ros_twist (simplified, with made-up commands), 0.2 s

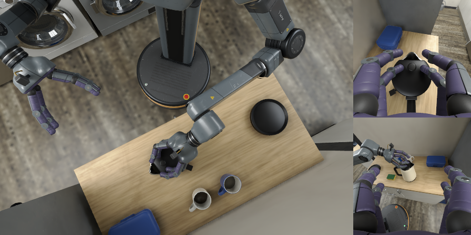R 568 -108 1342, 40 75 -53, 84 -53 -13, 151, tips 22 -87 176, 22 87 176, -22 87 176, -22 -87 176. L 664 185 1123, 67 -45 -59, -56 -83 0, 44, tips 22 32 176, 22 -31 176, -22 -31 176, -22 31 176. Camera 586 230 2023, -12 -5 -99, -31 95 -1

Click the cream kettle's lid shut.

right_twist: {linear: {x: 0.000, y: 0.000, z: 0.000}, angular: {x: 0.00, y: 0.00, z: 0.00}}
right_gripper: {position: 0.151}
right_thumb: {thumb_x: 0.000, thumb_y: 0.000, thumb_z: 0.000}
right_index: {index_x: 0.000, index_y: 0.000, index_z: 0.000}
right_middle: {middle_x: 0.000, middle_y: 0.000, middle_z: 0.000}
right_ring: {ring_x: 0.000, ring_y: 0.000, ring_z: 0.000}
left_twist: {linear: {x: 0.005, y: -0.003, z: -0.062}, angular: {x: 0.00, y: 0.00, z: 0.00}}
left_gripper: {position: 0.044}
left_thumb: {thumb_x: 0.000, thumb_y: 0.000, thumb_z: 0.000}
left_index: {index_x: 0.000, index_y: 0.000, index_z: 0.000}
left_middle: {middle_x: 0.000, middle_y: 0.000, middle_z: 0.000}
left_ring: {ring_x: 0.000, ring_y: 0.000, ring_z: 0.000}
